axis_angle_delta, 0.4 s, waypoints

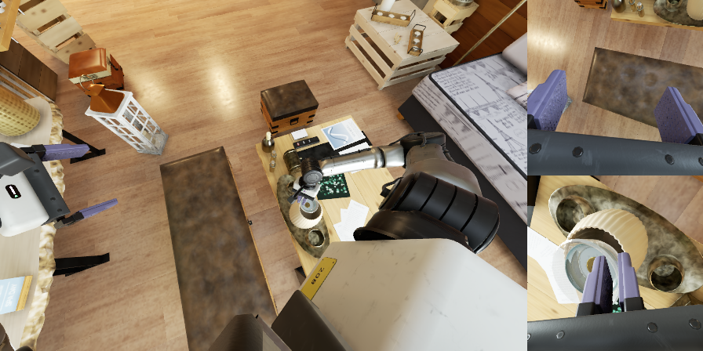R 188 -289 278, -25 32 -91, 96 18 -20, 11. L 496 79 738, 9 -67 -73, -84 35 -42, 94. Camera 197 -42 1029, 24 -27 -93, -75 -66 0

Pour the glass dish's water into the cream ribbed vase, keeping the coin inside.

right position: -0.2 -0.2 -0.4; rotation: 0.35 -0.94 0.00 7.7; gripper: 0.0
left position: 0.0 0.0 0.0; rotation: 0.17 0.08 -0.98 0.1
